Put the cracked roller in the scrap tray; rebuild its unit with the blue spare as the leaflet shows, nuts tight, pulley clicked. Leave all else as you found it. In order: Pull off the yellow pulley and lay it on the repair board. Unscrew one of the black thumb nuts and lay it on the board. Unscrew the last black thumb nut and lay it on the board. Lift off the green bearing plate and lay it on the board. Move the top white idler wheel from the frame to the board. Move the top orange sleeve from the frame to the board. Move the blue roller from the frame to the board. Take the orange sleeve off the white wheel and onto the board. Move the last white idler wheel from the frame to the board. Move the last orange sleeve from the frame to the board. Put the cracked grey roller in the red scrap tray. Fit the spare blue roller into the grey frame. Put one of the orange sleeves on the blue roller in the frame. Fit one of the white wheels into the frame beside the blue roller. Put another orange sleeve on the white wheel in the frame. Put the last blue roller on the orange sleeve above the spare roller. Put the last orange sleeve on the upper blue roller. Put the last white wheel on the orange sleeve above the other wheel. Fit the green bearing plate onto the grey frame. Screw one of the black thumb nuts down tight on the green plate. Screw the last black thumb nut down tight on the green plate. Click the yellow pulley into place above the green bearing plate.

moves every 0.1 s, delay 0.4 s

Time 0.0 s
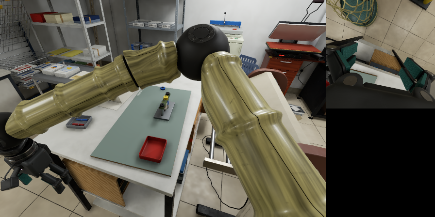C537 R404624312500600500403500523112e517530332 E513537

hold
R500497500
R500491500e500491500
R500483500e500482500
R500476500e500477500
R500473499e501477500
R500476500e501478500
R500479500e500479500
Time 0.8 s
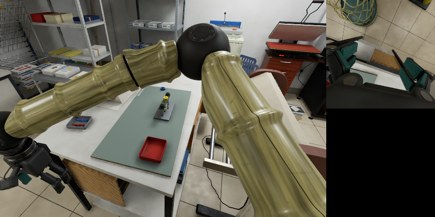C537 R404624312500600500403500523112e517531331 E513537

R500480500e500479500
R500483500e499480500
R500491500e499487501
hold
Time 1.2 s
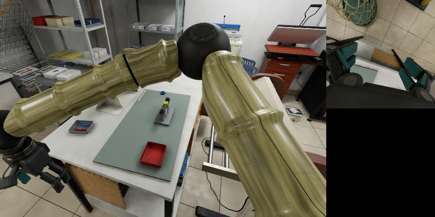C537 R404623313500600500403500523112e518530332 E513537

hold
R500499500
hold
hold
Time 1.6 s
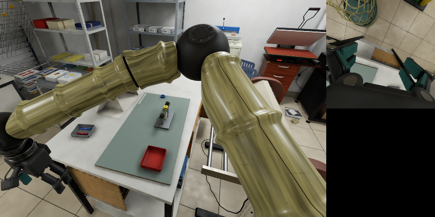C537 R404625313500600500403500523112e517530332 E513537

E490502
E465508
E432516
E403523
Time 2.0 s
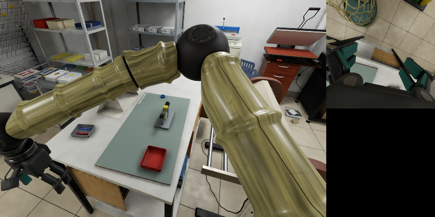C537 R404625313500600500403500523112e517530332 E513537

E389527
E395525
E420519
E453511
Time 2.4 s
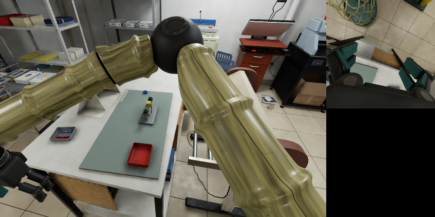C540 R390624296500600500400500506112e498529334 E503539

hold
hold
hold
hold
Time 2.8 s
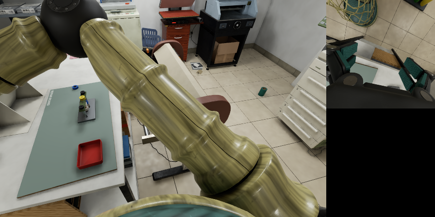C545 R371621247500600500406500465112e454526326 E478545

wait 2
Re500503502
Re499513507
Re498521511
Re497525512
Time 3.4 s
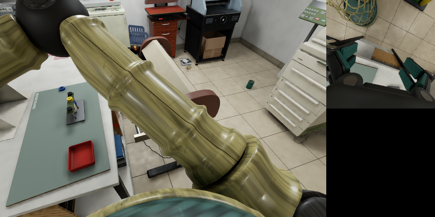C546 R370621241500600500408500461112e449526324 E476546

Re497521509
hold
hold
hold
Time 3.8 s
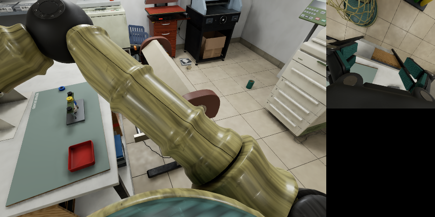C546 R370621241500600500408500461112e449531327 E476546

B500500501
B500500506
B500500513
B500500519
